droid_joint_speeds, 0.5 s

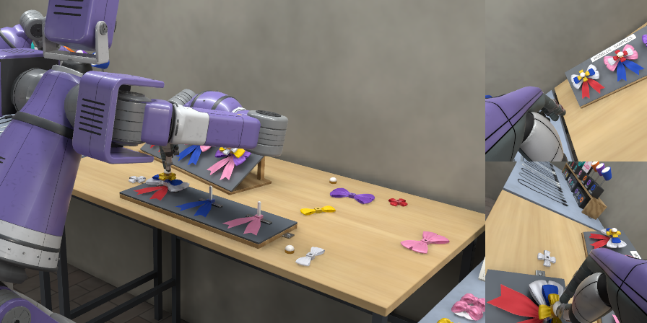R joints 108 35 -87 123 60 -60 33, 425 38 85, 1 1 -100, 51 86 1, 0, tips 14 39 124, 16 56 126, 6 43 74, -10 41 66. L joints 27 72 43 129 80 -99 26, 387 381 250, 0 0 -100, -100 0 0, 96, tips 15 12 123, 21 -106 124, 4 -106 125, -13 -107 122. Torso joints 368. Base. Camera -835 -1191 690, 75 58 -32, 62 -79 3

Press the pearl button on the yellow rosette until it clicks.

[-0.03, 0.00, -0.01, -0.01, -0.03, 0.01, 0.00, 1.00, 0.000, 0.000, 0.000, 0.000, 0.000, 0.000, 0.000, 0.000, 0.000, 0.000, 0.000, 0.000, 0.00, 0.01, -0.01, -0.01, 0.00, 0.01, 0.00, 0.00, 0.000, 0.000, 0.000, 0.000, 0.000, 0.000, 0.000, 0.000, 0.000, 0.000, 0.000, 0.000, -0.001, 0.000, 0.000, 0.000]
